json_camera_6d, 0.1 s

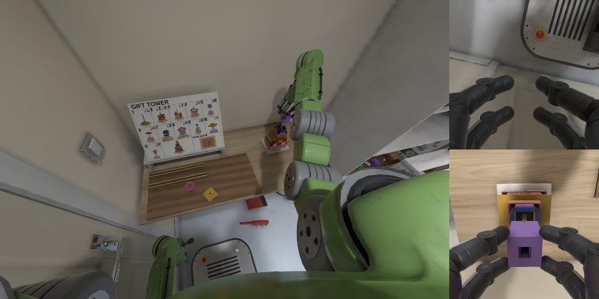R 326 -183 777, 0 60 80, -97 20 -15, 29, tips 19 -21 147, 18 23 147, -18 23 146, -18 -22 146. L -225 525 770, 0 60 80, 43 73 -54, 21, tips 18 18 146, 18 -18 147, -18 -18 147, -18 18 147. Base. Head -14 53. Camera 1622, 0 -60 -80
{"right": {"position": [0.326, -0.183, 0.777], "rotation": [0.254, 0.774, -0.580, -0.967, 0.202, -0.153], "gripper": 0.029, "thumb": [0.019, -0.021, 0.147], "index": [0.018, 0.023, 0.147], "middle": [-0.018, 0.023, 0.146], "ring": [-0.018, -0.022, 0.146]}, "left": {"position": [-0.225, 0.525, 0.770], "rotation": [0.904, -0.341, 0.257, 0.427, 0.727, -0.538], "gripper": 0.021, "thumb": [0.018, 0.018, 0.146], "index": [0.018, -0.018, 0.147], "middle": [-0.018, -0.018, 0.147], "ring": [-0.018, 0.018, 0.147]}, "base": [0.000, 0.000, 0.000], "head": [-0.242, 0.930]}

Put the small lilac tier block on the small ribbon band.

{"right": {"position": [0.326, -0.182, 0.779], "rotation": [0.253, 0.774, -0.580, -0.967, 0.202, -0.153], "gripper": 0.014, "thumb": [0.018, -0.009, 0.143], "index": [0.018, 0.005, 0.141], "middle": [-0.018, 0.007, 0.141], "ring": [-0.018, -0.006, 0.141]}, "left": {"position": [-0.225, 0.525, 0.770], "rotation": [0.904, -0.341, 0.256, 0.427, 0.727, -0.538], "gripper": 0.021, "thumb": [0.018, 0.018, 0.146], "index": [0.018, -0.018, 0.147], "middle": [-0.018, -0.018, 0.147], "ring": [-0.018, 0.018, 0.147]}, "base": [0.000, 0.000, 0.000], "head": [-0.242, 0.930]}
